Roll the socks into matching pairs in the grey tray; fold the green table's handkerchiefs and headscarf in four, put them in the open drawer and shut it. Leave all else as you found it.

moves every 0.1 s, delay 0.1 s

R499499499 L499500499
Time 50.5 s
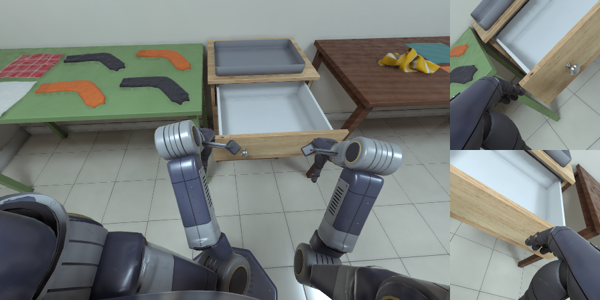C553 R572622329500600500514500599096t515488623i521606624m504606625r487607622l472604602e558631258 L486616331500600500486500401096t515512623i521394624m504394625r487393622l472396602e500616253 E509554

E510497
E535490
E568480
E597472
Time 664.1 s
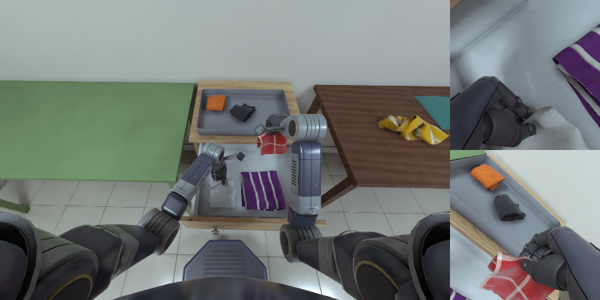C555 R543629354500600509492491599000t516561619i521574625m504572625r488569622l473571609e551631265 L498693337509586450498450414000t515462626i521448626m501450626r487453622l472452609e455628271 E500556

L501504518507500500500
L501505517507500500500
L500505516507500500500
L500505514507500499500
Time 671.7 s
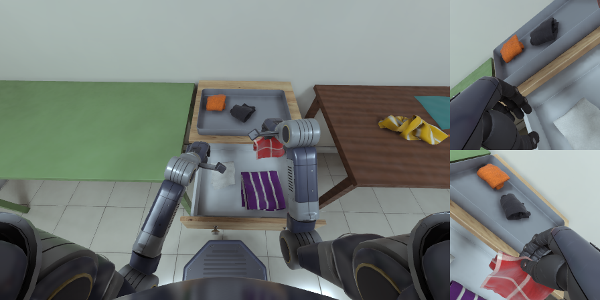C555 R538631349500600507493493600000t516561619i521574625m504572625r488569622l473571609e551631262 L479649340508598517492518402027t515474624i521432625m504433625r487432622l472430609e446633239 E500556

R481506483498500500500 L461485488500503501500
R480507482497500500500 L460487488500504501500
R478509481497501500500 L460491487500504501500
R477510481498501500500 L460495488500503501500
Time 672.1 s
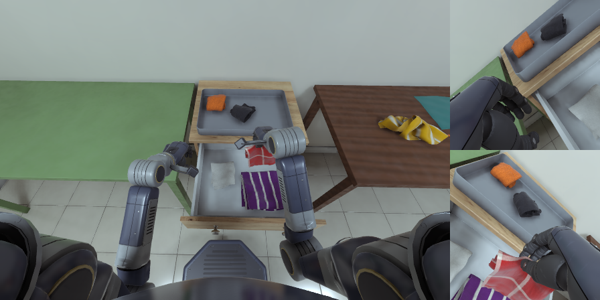C555 R529634341500600503494497600000t516561619i521574625m504572625r488569622l473571609e551632258 L462643335508598517486518403027t515474624i521432625m504433625r487432622l472430609e447632232 E500556

R477510481498501500500 L461497488500503500500
R476511480497501500500 L464499488501503500500
R476512480497501500500 L466500489502503500500
R476514480497500500500 L468500491501503500500
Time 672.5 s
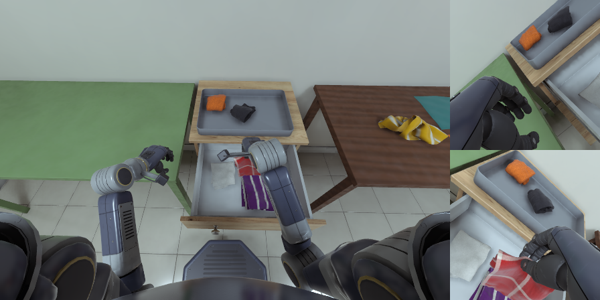C555 R519639333500600499496501600000t516561619i521574625m504572625r488569622l473571609e552633253 L445642330509598518482519404027t515474624i521432625m504433625r487432622l472430609e450631229 E500556

R477514480498500500500 L470500491501503500500
R478515480498501500500 L473500492501502500500
R479516480497501500500 L478500493501502500500
R480517479497501501500 L488499496
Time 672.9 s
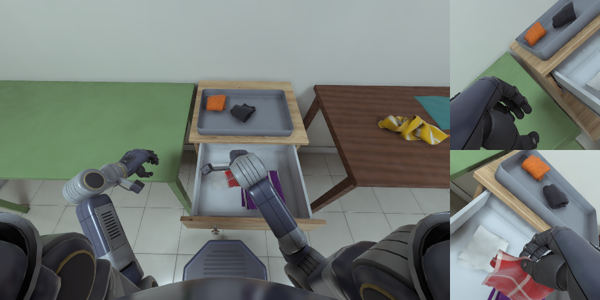C555 R508646324500600496497504600000t516561619i521574625m504572625r488569622l473571609e554633249 L432643326510598519478521405027t515474624i521432625m504433625r487432622l472430609e453632232 E500556

R480517479497501501500 L497499498
R481518480496501501500
R482519480496501502500
R483520480496501502500
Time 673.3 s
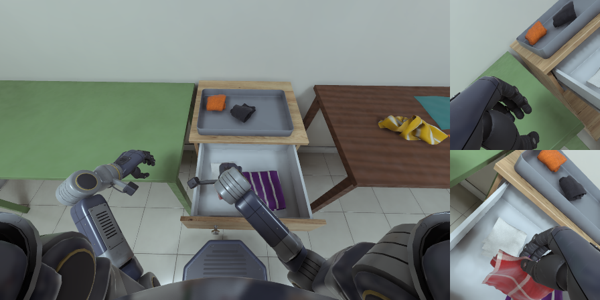C555 R500654315499600490498510600000t516561619i521574625m504572625r488569622l473571609e555633247 L430642325510598519477521405027t515474624i521432625m504433625r487432622l472430609e453632234 E500556

R486520482497501501500
R490520485497501501500
R493520486497501501500
R497520488497502501500
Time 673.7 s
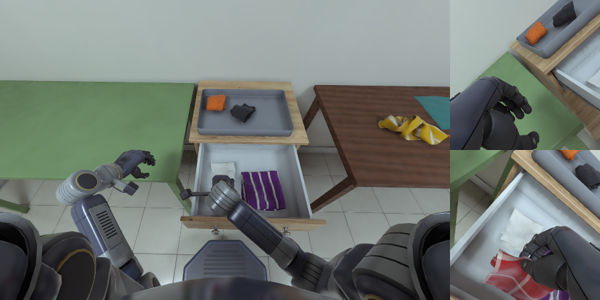C555 R494663307497599485500515599000t516561619i521574625m504572625r488569622l473571609e557633245 L431642325510598519477521405027t515474624i521432625m504433625r487432622l472430609e453632234 E500556

R499519492496502502500
R500518494496501502500
R501517495497501501500
R501510497
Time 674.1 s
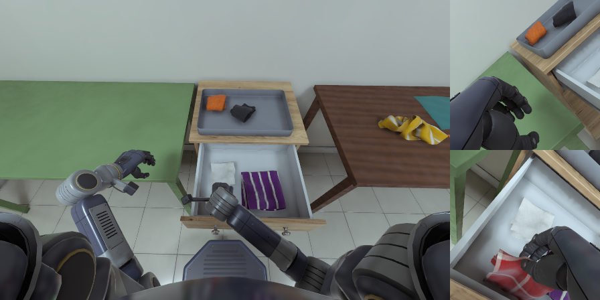C555 R493672303495598480502520598000t516561619i521574625m504572625r488569622l473571609e558633243 L431642325510598519477521405027t515474624i521432625m504433625r487432622l472430609e453632234 E500556

hold
hold
hold
hold
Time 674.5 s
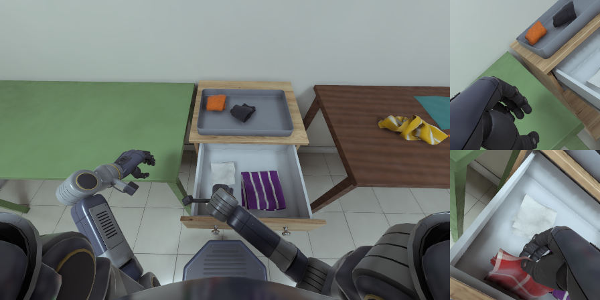C555 R493674303495598479502521598000t516561619i521574625m504572625r488569622l473571609e559633243 L431642325510598519477521405027t515474624i521432625m504433625r487432622l472430609e453632234 E500556

hold
hold
hold
hold
R500503499499500501500
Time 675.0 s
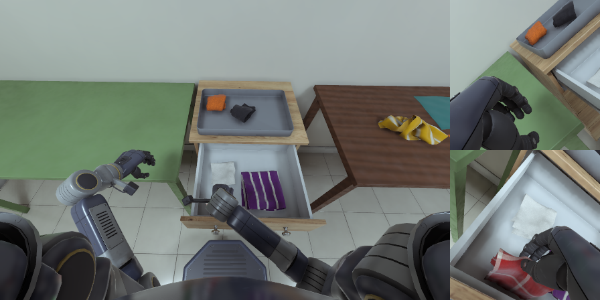C555 R493673303495598479502521598000t516561619i521574625m504572625r488569622l473571609e559633243 L431642325510598519477521405027t515474624i521432625m504433625r487432622l472430609e453632234 E500556

R501506500498501501500
R501508502497501501500
R500508503496500501500
R501508503496500501500
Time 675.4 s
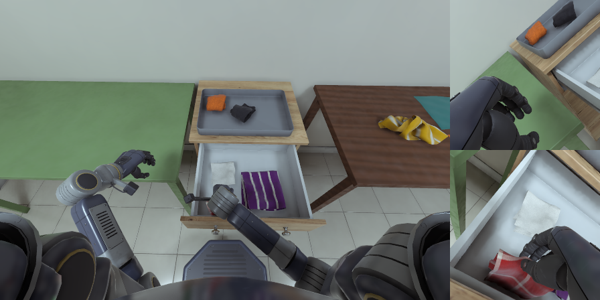C555 R493676304493597475503525597000t516561619i521574625m504572625r488569622l473571609e558633243 L431642326510598519477521405027t515474624i521432625m504433625r487432622l472430609e453632234 E500556

R501508503496500501500
R501507505495500501500
R501507507495500501500
R501506509495500501500
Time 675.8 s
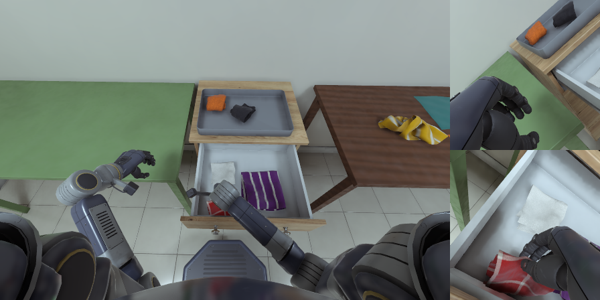C555 R493680306492594468502532595000t516562619i521574625m504572625r488569622l473571609e557633245 L431642325510598519477521405027t515474624i521432625m504433625r487432622l472430609e453632234 E500556

R501506510495500501500
R501506511494500500500
R501506511494501500500
R501507512495501501500
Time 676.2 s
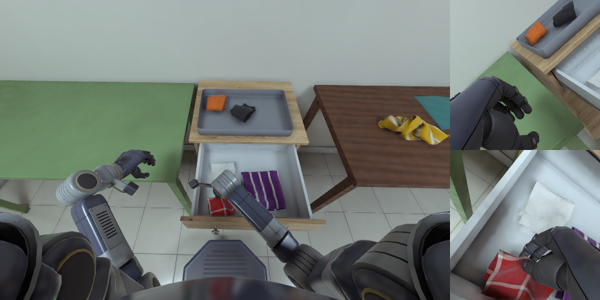C555 R493683310491591460502540591000t516562619i521574625m504572625r488569622l473571609e553633250 L431642325510598519477521405027t515474624i521432625m504433625r487432622l472430609e453632234 E500556

R501508512495500501500
R501507511495500501500
R501507511495501501500
R501508512495501501500
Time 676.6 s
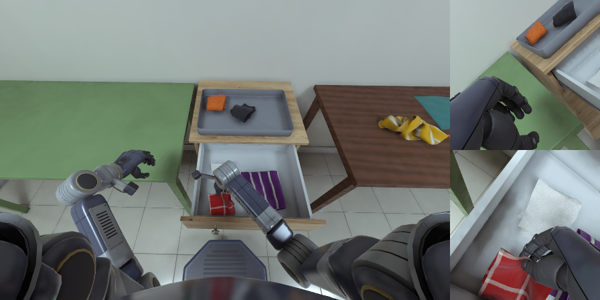C555 R493686315490587453502548588000t516562619i521574625m504572625r488569622l473571609e550632256 L431642325510598519477521405027t515474624i521432625m504433625r487432622l472430609e453632233 E500556

R501508511495500501500
R501507510496500501500
R501507509496500501500
R501507508497500500500
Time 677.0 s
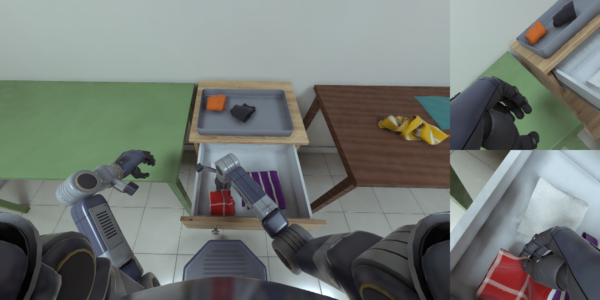C555 R493690320488583446502555584000t516562619i521574625m504572625r488569622l473571609e547631262 L431642325510598519477521405027t515474624i521432625m504433625r487432622l472430609e453632233 E500556

R501507507498500500500
R500507506498500500500
R501506504498500500500
R501503502
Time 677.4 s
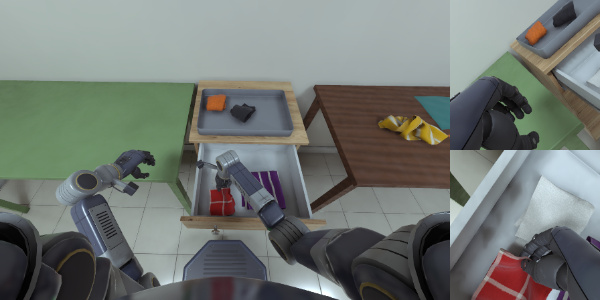C555 R494693323489581442502558581000t516562619i521574625m504572625r488569622l473571609e545630267 L431642325510598519477521405027t515474624i521432625m504433625r487432622l472430609e453632233 E500556

hold
hold
R500500501500499500500
R500501503500498500500
R499501504500497500500
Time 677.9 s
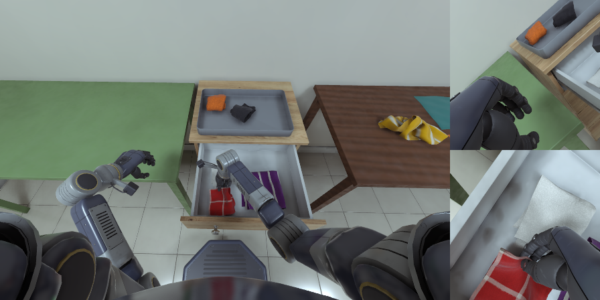C555 R494694324489580442501559581000t516562619i521574625m504572625r488569622l473571609e544629268 L431642325510598519477521405027t515474624i521432625m504433625r487432622l472430609e453632233 E500556

R499501504500496500500
R500502504500496500500
R500503504500496500500
R499502504501496500500
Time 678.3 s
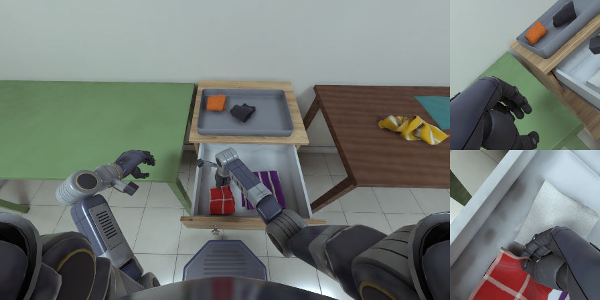C555 R493695326492580441497559581000t516562619i521574625m504572625r488569622l473571609e543628271 L431643325510598519477521405027t515474624i521432625m504433625r487432622l472430609e453632233 E500556

R500503503501496500500
R500503503501496501500
R500502502501497501500
R500501501501499500500
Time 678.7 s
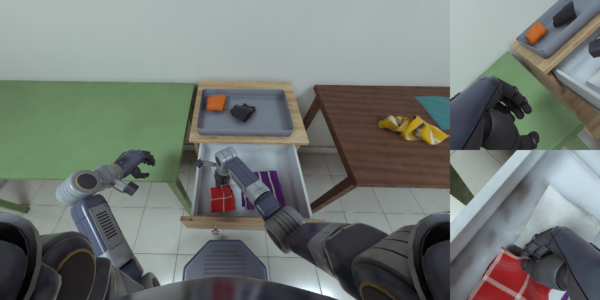C555 R493696328496581441491558581000t516562619i521574625m504572625r488569622l473571609e543627273 L431642325510598519477521405027t515474624i521432625m504433625r487432622l472430609e453632233 E500556

hold
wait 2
Rt503517490
Rt502504497i499488498m500495498r500502500l500502500
Rt500478505i499495500m500499500r500504500l500504500
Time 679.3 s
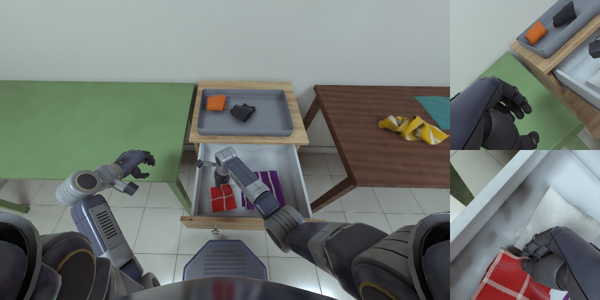C555 R493697328496581442491558581000t516562619i521574625m504572625r488569622l473571609e542627273 L431642325510598519477521405027t515474624i521432625m504433625r487432622l472430609e453632233 E500556

Rt499460505i500501500m500503500r500506500l500506500
Rt500462504i500504500
Rt500473501
Rt500489500
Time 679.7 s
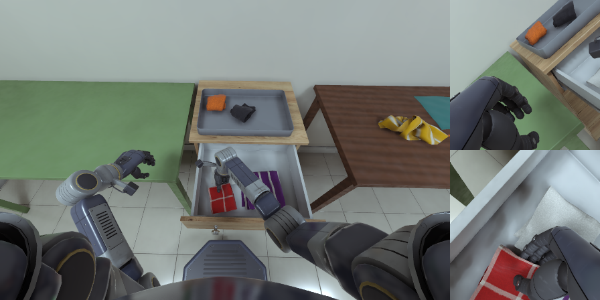C555 R493697328496581442491558581030t515529624i521573625m504574625r488575622l472577609e542627273 L431642325510598519477521405027t515474624i521432625m504433625r487432622l472430609e453632233 E500556

hold
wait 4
R501499500
R501499500501500500500
R501499500502500500500
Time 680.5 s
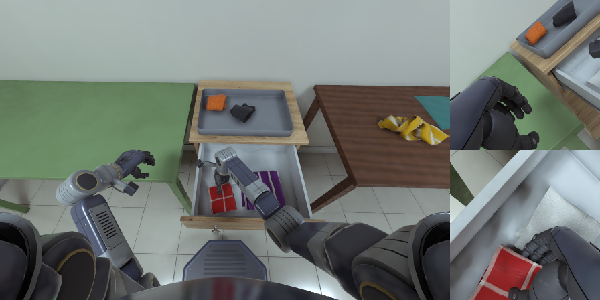C555 R493697329496581442491558581042t515518624i521575625m504575625r488576622l472577609e542627273 L431642325510598519477521405027t515474624i521432625m504433625r487432622l472430609e453632233 E500556

R500499501503500500500
R500498501503500501500
R500497501503500501500
R501497502504500500500
